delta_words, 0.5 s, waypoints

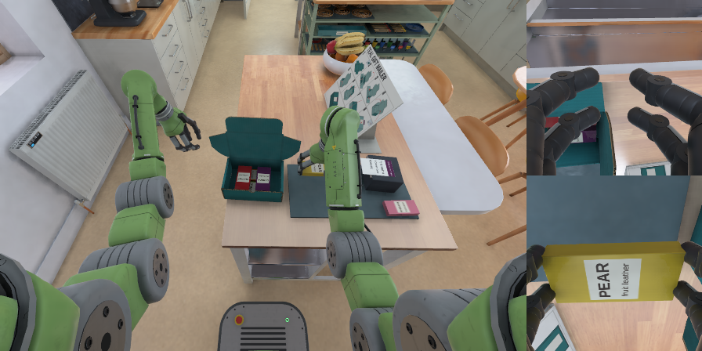R 191 621 464, 1 98 19, -100 0 5, 104, tips 19 -61 147, 18 59 147, -18 59 147, -18 -61 147. L -254 580 553, 28 95 13, 0 -14 99, 23, tips 19 19 146, 18 -20 147, -18 -20 147, -18 20 147. Base. Head 0 55. Camera 738, 0 82 57, 100 0 0

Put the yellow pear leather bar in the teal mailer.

R left 190 down 4 away 14 tipnear 1 cw 1 close 15t500522501i500468500m500468500r500535500 L left 1 down 1 away 1 tipaway 0 close 1t500500500i500500499m500500499r500500499 B500500500 E501500
